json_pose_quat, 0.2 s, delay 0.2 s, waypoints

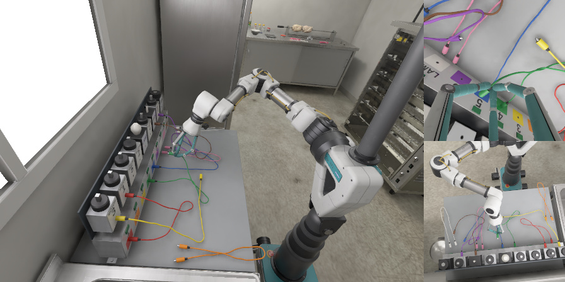R 647 -216 110, 39 9 -92, -19 98 1, 3, tips 0 -15 198, 3 0 199, -5 0 200. Base. Camera 533 520 781, -4 -79 -61, -100 -2 9
{"arm": {"position": [0.647, -0.216, 0.110], "rotation": [0.201, -0.092, 0.975, 0.026], "gripper": 0.003, "thumb": [0.000, -0.015, 0.198], "index": [0.003, 0.000, 0.199], "middle": [-0.005, 0.000, 0.200]}, "base": [0.000, 0.000, 0.000]}

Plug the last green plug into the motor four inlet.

{"arm": {"position": [0.688, -0.272, 0.167], "rotation": [0.205, -0.017, 0.979, 0.011], "gripper": 0.006, "thumb": [0.000, -0.009, 0.197], "index": [-0.008, -0.004, 0.194], "middle": [0.008, -0.005, 0.195]}}
